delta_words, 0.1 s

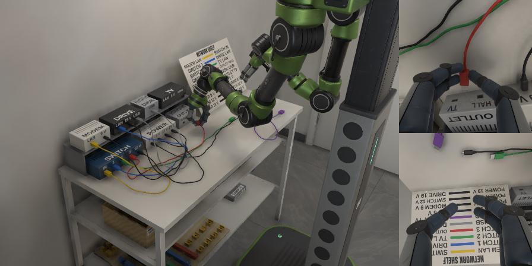R 249 794 1851, -36 90 26, -58 0 -82, 25, tips 0 -21 146, 12 20 146, -12 21 147. L 23 933 1649, 5 99 10, -86 10 -49, 8, tips 0 12 144, 12 -11 145, -12 -14 146. Base. Camera 1764, 2 51 86, 100 -3 0

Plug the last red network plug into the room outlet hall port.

R right 0 tipaway 0 open 1t500500500i500500500m500500500 L left 18 down 13 away 10 tipnear 1 ccw 16 tipright 1 close 8t500484492i500513495m500513494 B500500500
